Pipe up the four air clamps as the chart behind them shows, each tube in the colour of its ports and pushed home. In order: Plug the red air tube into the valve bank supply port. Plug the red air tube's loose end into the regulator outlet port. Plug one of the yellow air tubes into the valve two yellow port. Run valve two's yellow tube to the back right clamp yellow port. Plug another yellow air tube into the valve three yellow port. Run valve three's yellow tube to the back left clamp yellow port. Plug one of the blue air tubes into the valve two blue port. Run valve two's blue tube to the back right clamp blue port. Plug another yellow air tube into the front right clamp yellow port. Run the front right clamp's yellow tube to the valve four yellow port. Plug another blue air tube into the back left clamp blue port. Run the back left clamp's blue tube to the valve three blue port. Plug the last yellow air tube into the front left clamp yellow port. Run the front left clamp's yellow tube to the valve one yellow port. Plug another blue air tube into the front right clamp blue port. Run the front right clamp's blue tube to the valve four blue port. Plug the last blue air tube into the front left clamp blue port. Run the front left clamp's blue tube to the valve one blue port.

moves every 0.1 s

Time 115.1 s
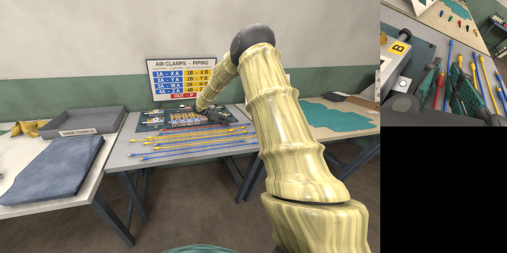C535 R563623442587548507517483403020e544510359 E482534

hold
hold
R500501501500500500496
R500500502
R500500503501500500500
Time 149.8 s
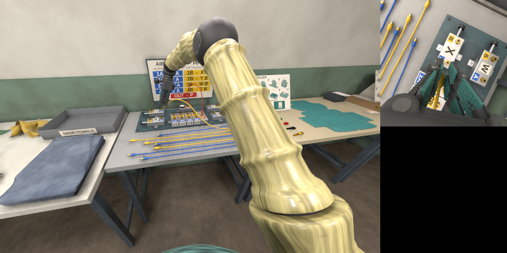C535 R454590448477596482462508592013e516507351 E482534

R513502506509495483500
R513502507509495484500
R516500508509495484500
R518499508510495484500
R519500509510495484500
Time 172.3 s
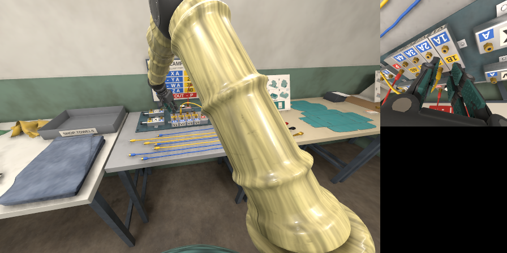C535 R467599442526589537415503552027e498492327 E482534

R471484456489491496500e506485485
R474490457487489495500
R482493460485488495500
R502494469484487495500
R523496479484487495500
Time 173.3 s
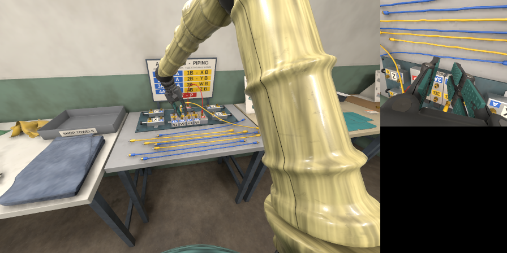C535 R490593419536593504407536500027e525481328 E482534

R557498498486487494500e537501511
R558499497485488494500e536502510
R558499497485488494500e534502510
R558498498486487494500e533503508
R558498498486488494500e531504507
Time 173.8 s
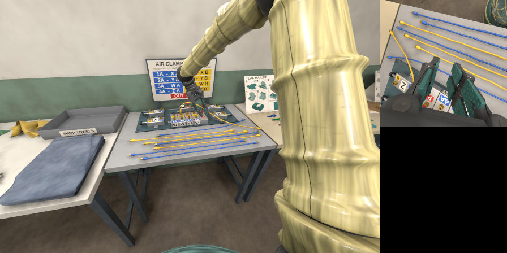C535 R521591418546588490415541467027e545481333 E482534

R558499498485488494500e529505507
R557500500485487494500e526505507
R556503503486487494500e524508509
R556507506486488494500e522511512
R555511509486488494500e519514514
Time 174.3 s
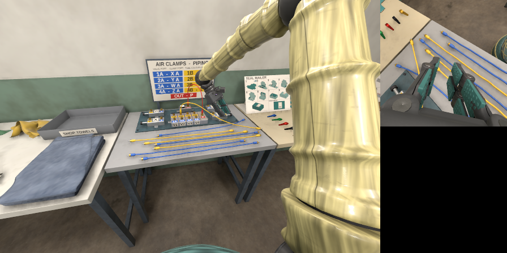C535 R552593420559578479430536439027e560485338 E482534

R554513511486487494500e517516515
R554513511486487494500e516516515
R554513511486487494500e515517515
R554514512486487494500e514517515
R553514512486487494500e513517514
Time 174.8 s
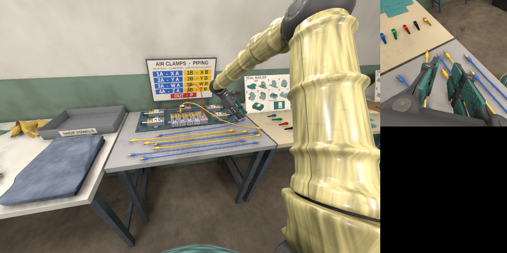C535 R581600427572566476451523416027e569494345 E482534

R553514512486487494500e513517514
R553515511487487494500e513518513
R549519510487488494500e511518513
R543523508488488494500e508519514
R532529504490490495500e505519514
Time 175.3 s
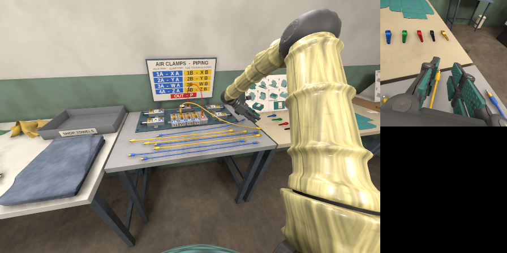C535 R606611433583552479472505404027e576504353 E482534

R521530500492492497500e502518513
R510519499e499510508
R502507500499498499500e499504503
hold
hold
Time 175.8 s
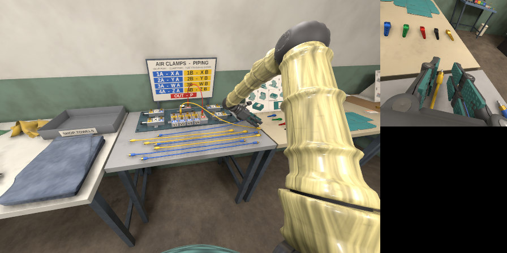C535 R610618433585549481478500403027e576509356 E482534

R504508498499502495494
R508515497498504491500
R507517499498503492500
R505511499
R502504498
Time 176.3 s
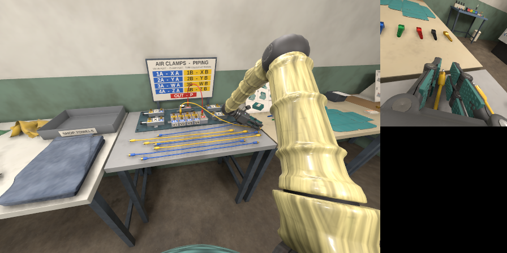C535 R613624432589540476474501403021e571515362 E482534

hold
hold
R500501500500500500479
hold
hold
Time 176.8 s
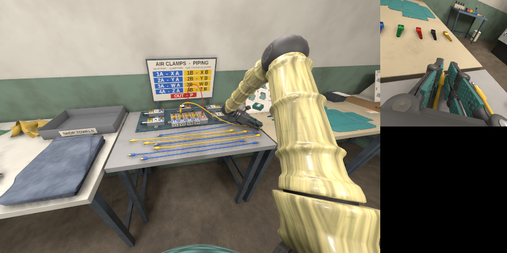C535 R613624432589540476474500403013e571515362 E482534

hold
R500498500500500501500
R499488500501500503500e509491493
R498476500502501505500e514482486
R497471501503502511500e523478480
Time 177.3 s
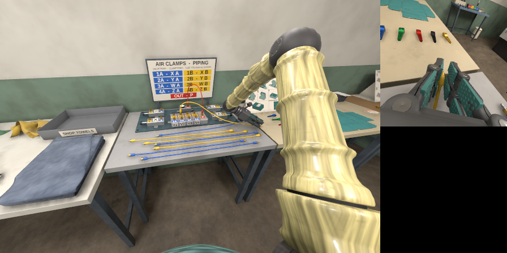C535 R613618432586545476473500404013e574512359 E482534

R496475503505502516500e531480477
R496479504506503518500e535483476
R496482503506503518500e536487477
R495482503506503518500e537490478
R496482503506503518500e537494478
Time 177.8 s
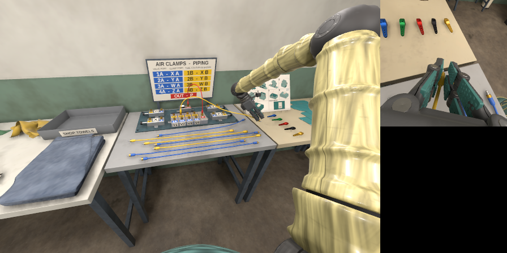C535 R610606434564573479468500405013e593503347 E482534

R496483503506503518500
R496484503506503518500
R495484503507503518500
R495484503507503517500
R495484503507503517500
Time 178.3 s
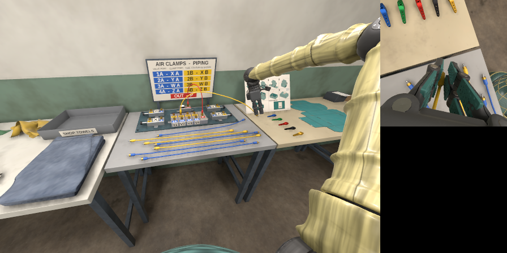C535 R608597436535593486463500407013e612502335 E482534

R494484503508503518500e537509479
R495484502508503518500e538512479
R495485502508503517500
R494486503508503517500
R493486503508503517500
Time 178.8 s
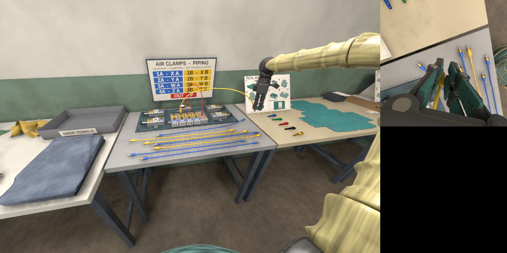C535 R605589438502600499457500409013e631508324 E482534

R493488503508503517500
R492491504508503517500
R489496506509503517500
R485501507509503517500
R480505510509503517500e526531492
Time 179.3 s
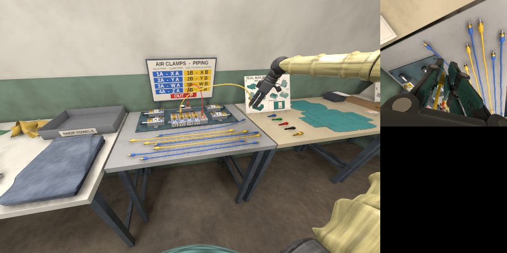C535 R599586441471594515452500412013e646519317 E482534

R476507514509504516500e520529498
R471508525507507511500e501513511
R468508535504509506500e481498526
R472507544502509502500e469492536
R478505548501509500500e464495540
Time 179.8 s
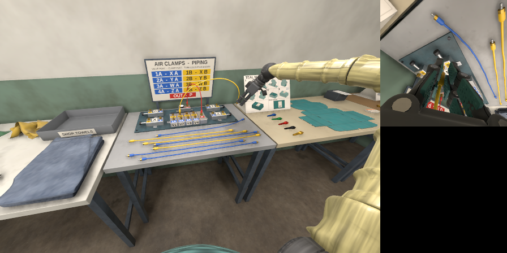C535 R583591458460588527441498419013e640524325 E482534

R482504550501509499500e462499542
R483506551501508499500e462505542
R479506550501507499500e460509542
R476507548501506499500e458512541
R471508545501504499500e457514539
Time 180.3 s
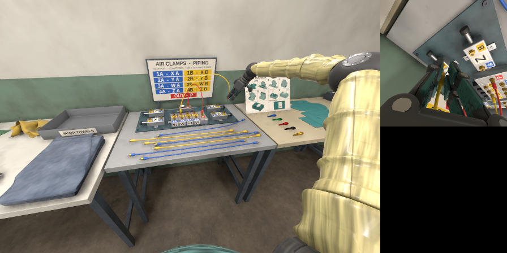C534 R574593486465588532432499427013e620525348 E482534

R468509541
R468508535
R470504528501501500500
R480501516
R493501505
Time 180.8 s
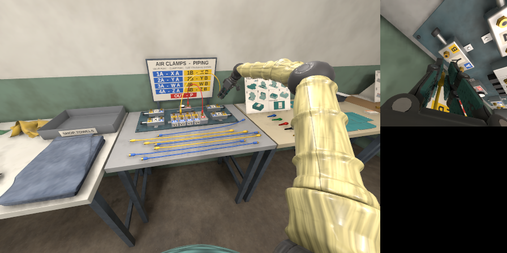C535 R560596500465588532430499428013e600532362 E482534

hold
hold
hold
hold
hold
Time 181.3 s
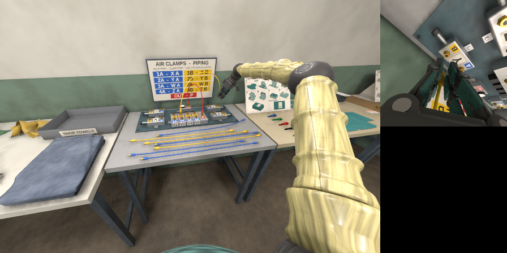C535 R560596500465588533430499428013e600532363 E482534

R499499500
R498499500
hold
hold
hold
R498512498497500498500
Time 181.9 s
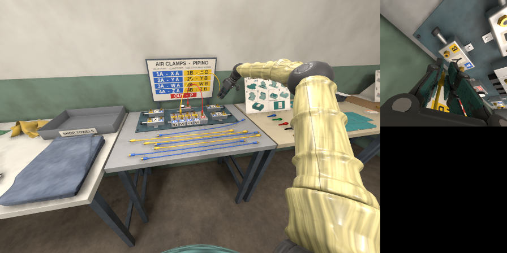C535 R560597500465588533430499428013e600532363 E482534

R498524498495499497500
R497527499495499497500
R499520499497500498500
R500512498
R499507499
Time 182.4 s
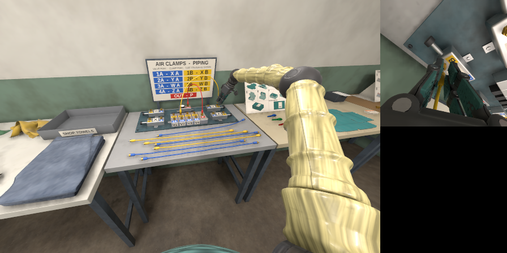C535 R559608499468591527431497428013e596536366 E482534

R499506499
R500505499
R499503499
hold
hold
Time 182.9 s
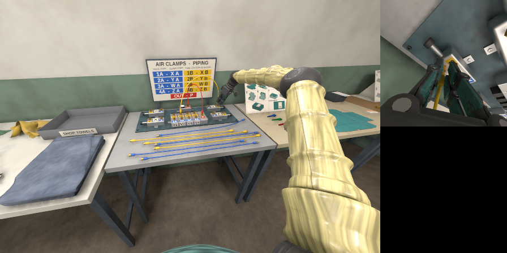C535 R559609499468591527431498428013e596537366 E482534

R499508500
R498512500
R498514501
R498515501
R499512500
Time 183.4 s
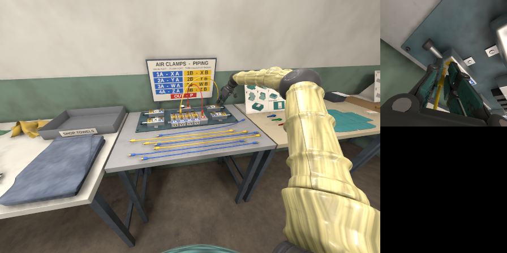C534 R559612500468590528431498428013e597538367 E482534

R500512499
hold
R499510500
R499505500
R499499500
